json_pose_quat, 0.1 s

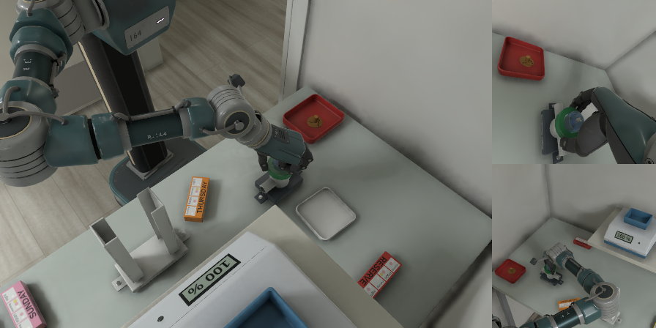R 552 -19 81, 0 0 -100, 68 73 0, 51, tips 15 12 125, 24 78 126, 6 78 125, -10 40 59, -21 40 54. Camera 800 -410 738, -38 43 -82, 75 66 -1
{"arm": {"position": [0.552, -0.019, 0.081], "rotation": [0.000, 0.366, 0.931, 0.001], "gripper": 0.051, "thumb": [0.015, 0.012, 0.125], "index": [0.024, 0.078, 0.126], "middle": [0.006, 0.078, 0.125], "ring": [-0.010, 0.040, 0.059], "little": [-0.021, 0.040, 0.054]}}

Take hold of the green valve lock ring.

{"arm": {"position": [0.555, -0.020, 0.081], "rotation": [0.001, 0.536, 0.844, 0.000], "gripper": 0.037, "thumb": [0.015, 0.029, 0.123], "index": [0.023, 0.069, 0.125], "middle": [0.006, 0.072, 0.124], "ring": [-0.010, 0.041, 0.057], "little": [-0.021, 0.040, 0.053]}}
